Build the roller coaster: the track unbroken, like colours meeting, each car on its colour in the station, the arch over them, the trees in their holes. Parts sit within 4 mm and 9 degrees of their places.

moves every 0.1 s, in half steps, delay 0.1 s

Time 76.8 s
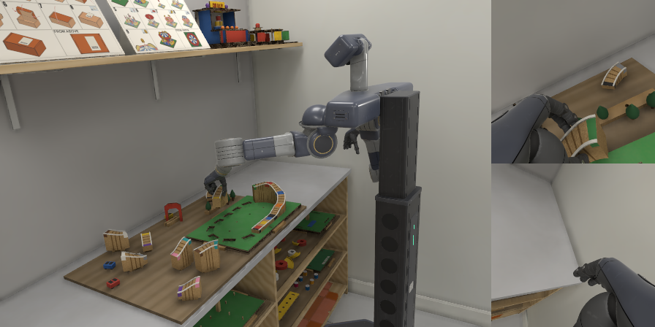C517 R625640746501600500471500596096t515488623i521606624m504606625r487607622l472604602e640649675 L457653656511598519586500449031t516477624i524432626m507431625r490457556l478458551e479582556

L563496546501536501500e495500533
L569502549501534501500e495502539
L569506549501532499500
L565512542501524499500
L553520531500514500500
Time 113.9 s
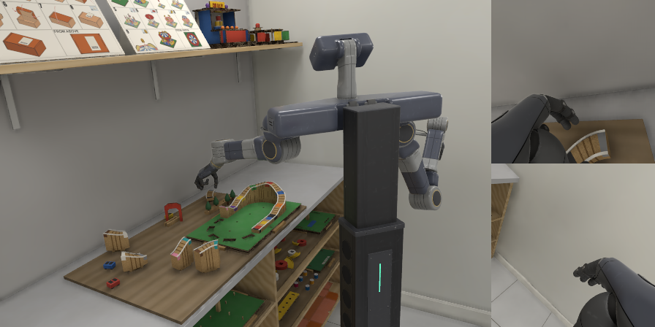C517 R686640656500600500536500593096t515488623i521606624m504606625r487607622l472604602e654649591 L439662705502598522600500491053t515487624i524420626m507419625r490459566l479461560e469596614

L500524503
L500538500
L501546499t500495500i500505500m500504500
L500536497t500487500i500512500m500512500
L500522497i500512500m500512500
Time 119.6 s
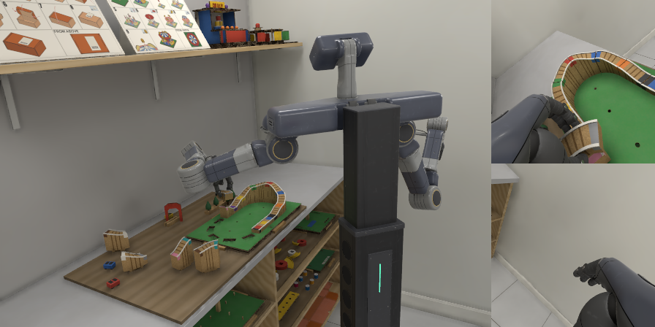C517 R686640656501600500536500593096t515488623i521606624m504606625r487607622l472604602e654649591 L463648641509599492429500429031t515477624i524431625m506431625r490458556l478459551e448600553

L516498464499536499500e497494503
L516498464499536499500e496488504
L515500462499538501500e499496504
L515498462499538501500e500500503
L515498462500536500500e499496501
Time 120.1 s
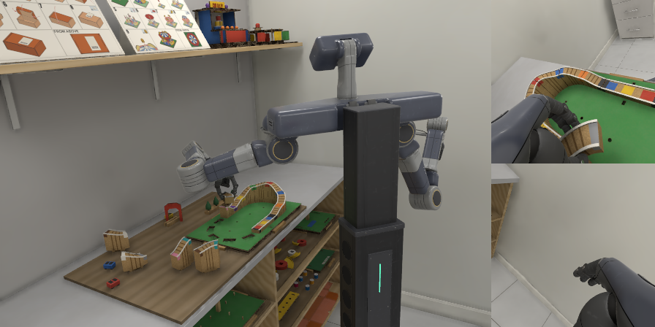C517 R686640656501600500536500593096t515488623i521606624m504606625r487607622l472604602e654649591 L467648631505599489409500458031t515477624i524431625m506431625r490458556l478459551e448599553

L516498461500536500500e499494499
L516498461500536500500e499494501
L516498461500536500500
L516500458499536499500
L516500458499538499500
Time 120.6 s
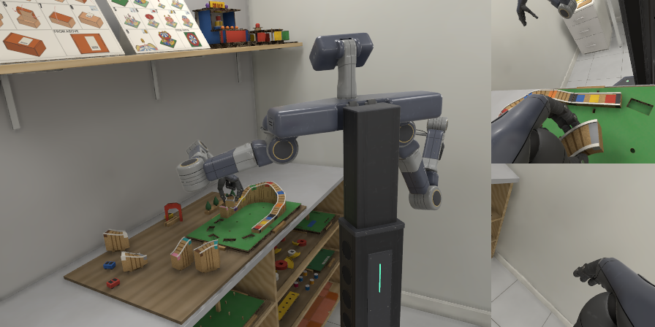C517 R686640656501600500536500593096t515488623i521606624m504606625r487607622l472604602e654649591 L471648621501599488400500492031t515477624i524431625m506431625r490458556l478459551e448598553

L518498459500538500500e499492499
L518498459500536500500e496476496
L517498457499536501500e493460496
L519500455499536501500t500485497r500499499l500499499e493454499
L519502455497536500500e494456500
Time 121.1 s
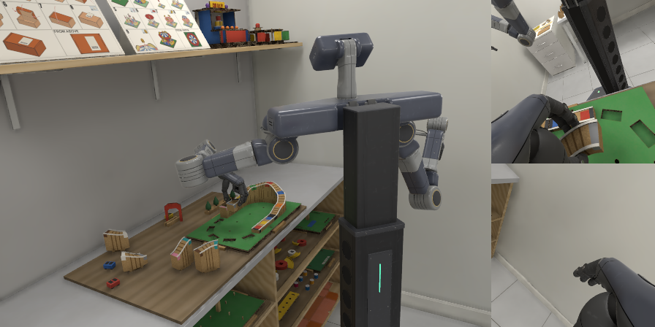C517 R686640656501600500536500593096t515488623i521606624m504606625r487607622l472604602e654649591 L476648610496599488404500527031t515477624i524431625m506431625r490458556l478459551e447593552

L520504454496536502500e496458504
L520508454496536502500e497464506
L520514454496536502500e499478510
L522524455495536503500e499494516
L523532459495536506500
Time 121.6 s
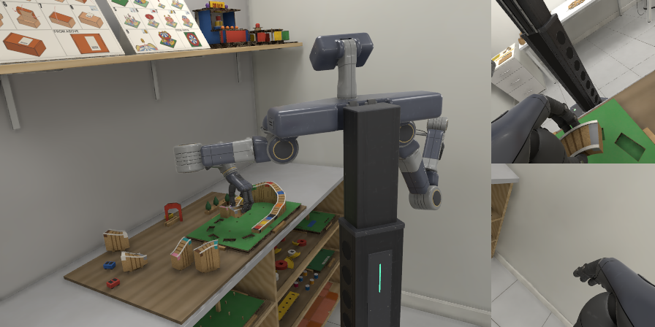C517 R686640656501600500536500593096t515488623i521606624m504606625r487607622l472604602e654649591 L481650597491599488419500559031t514477624i524432625m506431625r490457556l478458551e446583552

L521538468495534506500
L517544475495530506500
L515550484497520503500
L510548492500512500500t502484496i499507499
L505536497
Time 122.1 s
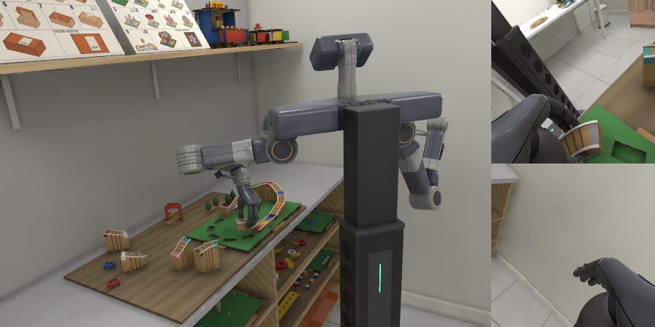C517 R686640656500600500536500593096t515488623i521606624m504606625r487607622l472604602e655649591 L486662590482598487440499580031t514477624i524432625m506431625r490457556l478458551e446588558

L504524498
L503510500
hold
hold
L500500497
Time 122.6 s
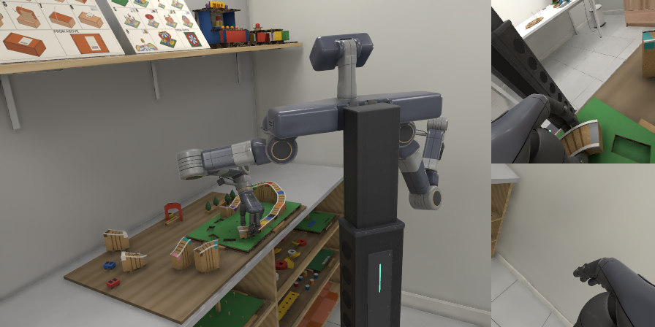C517 R686640656500600500536500593096t515488623i521606624m504606625r487607622l472604602e655649591 L486667589482598488441500581031t514476624i524431626m506430625r490457556l478458551e446592560

hold
L501500501497498500500
L503502503496496502500
L503504503e501500514
L501506499e501494511
L500506497e502500507
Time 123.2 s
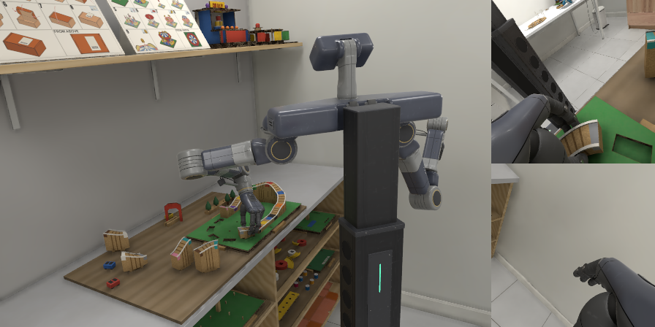C517 R686640656500600500536500593096t515488623i521606624m504606625r487607622l472604602e655649591 L487668590482597485440501580031t514476624i524431626m506430625r490457556l478458551e446592562

L500508497e502504504
L501508499500500500500e502508504
L500510500t502486497i499509498
L500508500
L501506499
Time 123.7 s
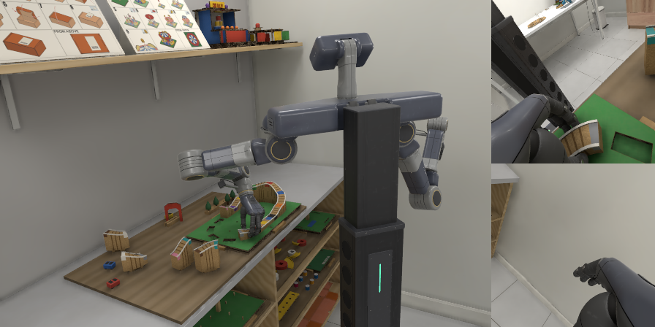C517 R686640656500600500536500593096t515488623i521606624m504606625r487607622l472604602e654649591 L487671590482597485440501580031t515477624i524431626m506430625r490457556l478458551e446593563

L500504497
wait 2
Lt501493499i500504499m500504499
Lt501500500i500501500m500501500
Lt500501500i500498500m500498500
Lt500502500i500497500m500497500
Lt500503500i500496500m500496500
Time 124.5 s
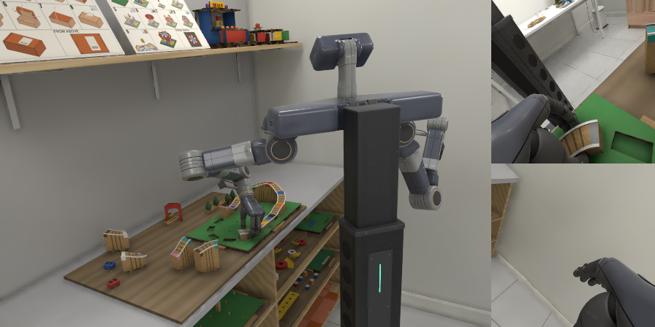C517 R686640656500600500536500593096t515488623i521606624m504606625r487607622l472604602e654649591 L487671590482597485440501580034t515478625i524430626m506429626r490457556l478458551e446593563

Lt500504500i500495500m500496500r500501502l500501501
Lt500502500m500498500r500503503l501503503
Li500499500r500502506l500501504
L501488499t500503500i500497500m500497500r500501504l501501503
L501472499r500500503l501501506
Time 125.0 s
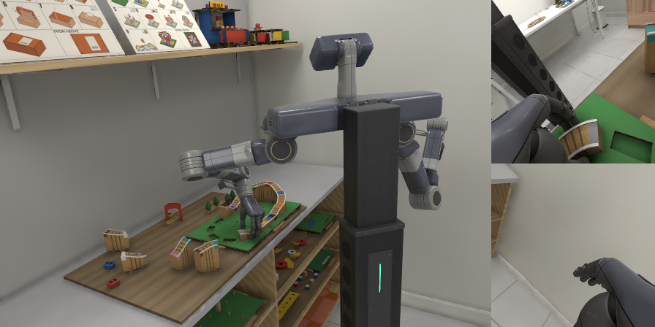C517 R686640656500600500536500593096t515488623i521606624m504606625r487607622l472604602e654649591 L487672590482597485440501580042t515482625i524424626m506425626r490460559l478460553e446593563

L501452499r500500502
L500434497r500500502
L500424497r500500502e496442496
L500422497r500500502e499420504
L501430499r500500502e501436501
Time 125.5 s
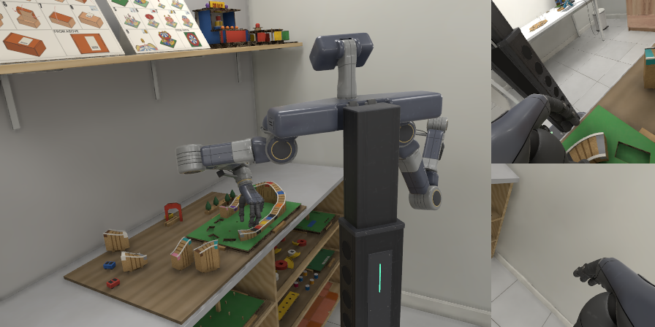C517 R686640656501600500536500593096t515488623i521606624m504606625r487607622l472604602e654649591 L487657590482597485440501580048t515484625i524422626m506422626r490460564l479461559e445585561

L500446500r500500502e504452501
L501466499e504464504
L500484497
hold
hold
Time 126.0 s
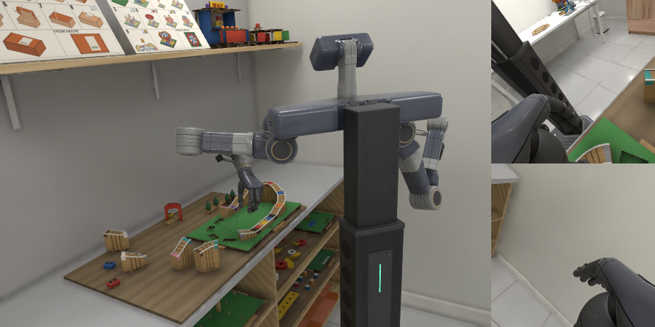C517 R686640656500600500536500593096t515488623i521606624m504606625r487607622l472604602e655649591 L487645590482597485440501580048t515485625i524422626m506422626r490460566l479461559e446572561

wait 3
L501500499
hold
hold
L501500499 B499501501
B494507508
B485518519
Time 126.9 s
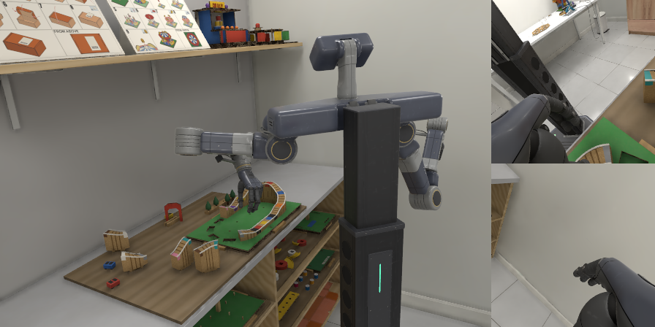C517 R685640656500600500536500593096t515488623i521606624m504606625r487607622l472604602e654649591 L487645590482597485440501580048t515485625i524422626m506422626r490460566l479461559e446572560

B475529532
B468536541
B465540545
B466539542
B471532536
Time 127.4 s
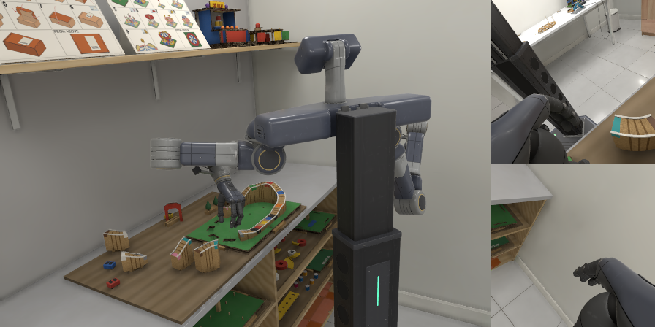C517 R656640649501600500522500597096t515488623i521606624m504606625r487607622l472604602e637649583 L469645556484597483429501571048t515485625i524422626m506422626r490460566l479461559e434572526

B480522525
B491510512
B496507508
B492516516
B484530528
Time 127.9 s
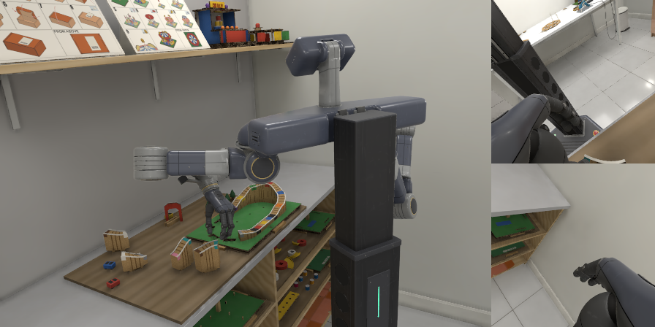C517 R643641647500600500515500599096t515488623i521606624m504606625r487607622l472604602e626649576 L463644540485597481424501565048t515485625i524422626m506422626r490460566l479461559e428572503

B477541537
B473547543
B473547543
B477540537
B484529527
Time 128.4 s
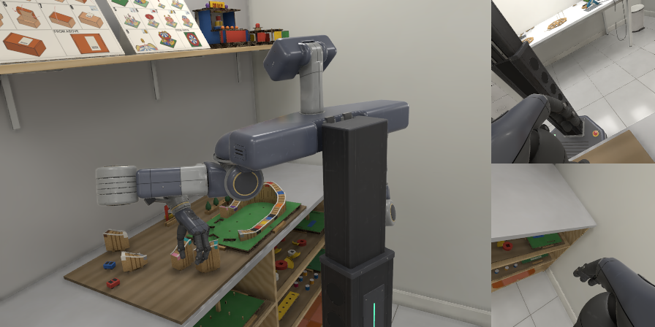C517 R607639633501600501500499600096t515488623i521606624m504606625r487607622l472604602e604649564 L445645501489597480415501553048t515485625i524422626m506422626r490460566l479461559e419572464

B491515515
hold
hold
hold
hold
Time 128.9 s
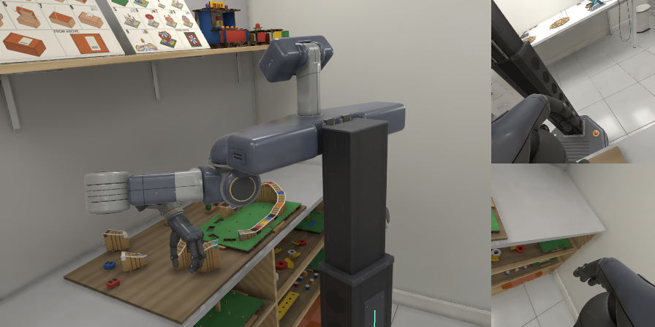C517 R601641632500600500497500600096t515488623i521606624m504606625r487607622l472604602e597649559 L444645493489597479414501550048t515485625i524422626m506422626r490460566l479461559e417572450

hold
R498496493
hold
hold
hold
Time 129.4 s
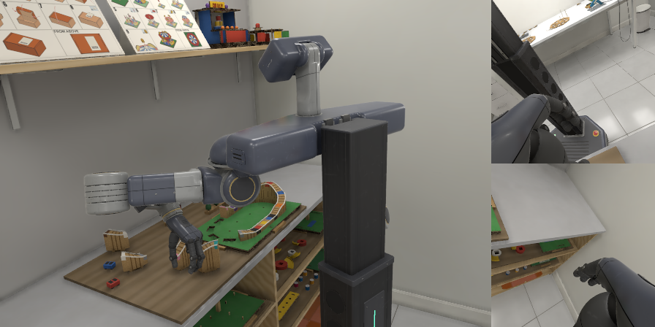C517 R600640631501600500497500600096t515488623i521606624m504606625r487607622l472604602e597649559 L443645492489597479413501550048t515485625i524422626m506422626r490460566l479461559e417572450

L499498510501500499500
L496498523504502498500
L489500539507504498500
L487500553510504495500
L484498569514506491500e484514545
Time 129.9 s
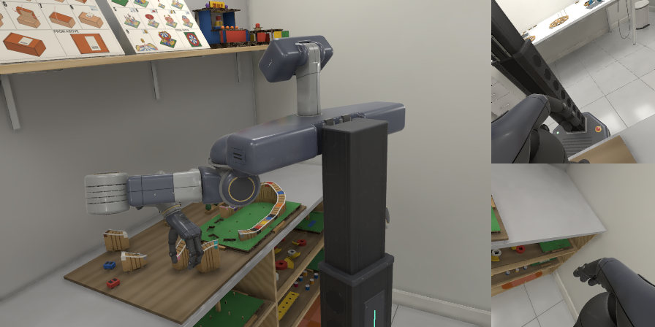C517 R600640631501600500497500600096t515488623i521606624m504606625r487607622l472604602e597649559 L441645500490598483414500552048t515485625i524422626m506422626r490460566l479461559e415574453

L479498580518508489500e484514550
L478498585521510489500e486518552
L479498586522510487500e489524552
L478498585520510486500e490526556
L478500585520510486500e493522556
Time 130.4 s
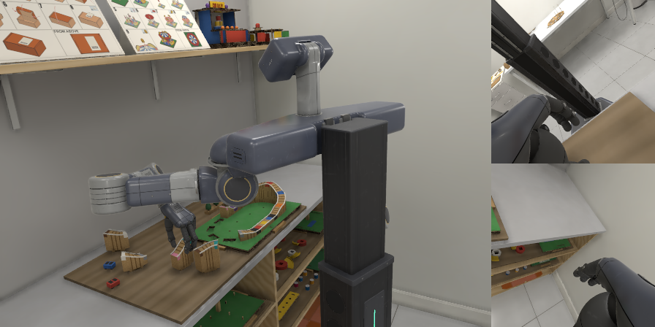C517 R600640631501600500497500600096t515488623i521606624m504606625r487607622l472604602e597649559 L436645523501600500419501559048t515485625i524422626m506422626r490460566l479461559e411579467

L478502585519508488500e496520558
L479506583518508489500e499524561
L481508572514506491500e502520558
L485514556511504494500e503512551
L491516537e503510535
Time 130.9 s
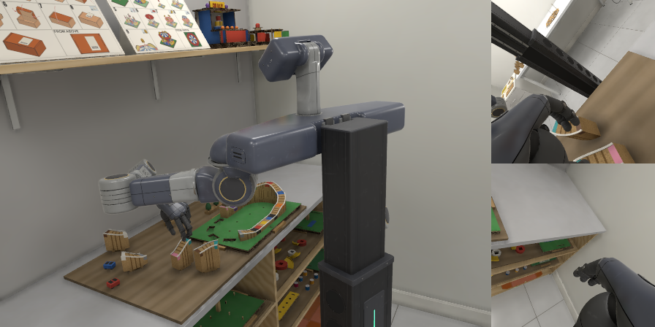C517 R600640632501600500497500600096t515488623i521606624m504606625r487607622l472604602e597649559 L431646546513598514423501564048t515485625i524422626m506422626r490460566l479461559e411585483

L495516520
L499510507
L501504499
hold
hold
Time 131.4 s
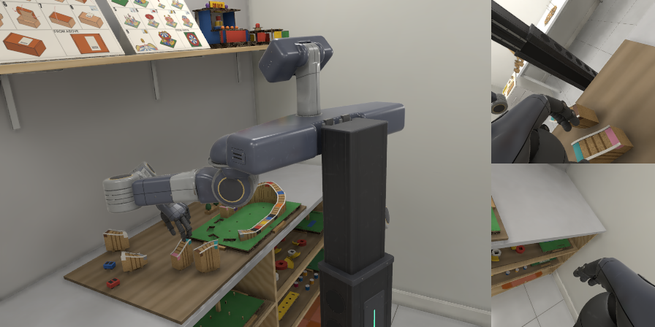C517 R600640631501600500497500600096t515488623i521606624m504606625r487607622l472604602e597649559 L430649551514598516424500565048t515485625i524422626m506422626r490460566l479461559e411587489

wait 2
L500508497
L500520497501500499500
L500536497
L500546497
L501544499
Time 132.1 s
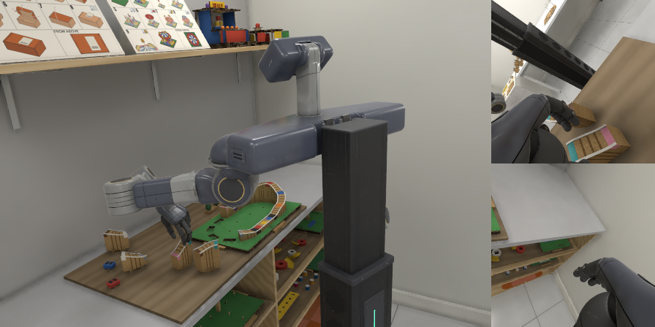C517 R600640631500600500497500600096t515488623i521606624m504606625r487607622l472604602e597649559 L429654550514598517424500565048t515485625i524422626m506422626r490460566l479461559e412590489

L501540499t500495500i500506500m500505500e503514508
L501528499t500488500i500513500m500512500
L500516497t500498499i500503499m500501499
L500508497t501493499i499504499m500504499r500500499l500500499
Lt501488497i499506498m500505498r500500497l500500498
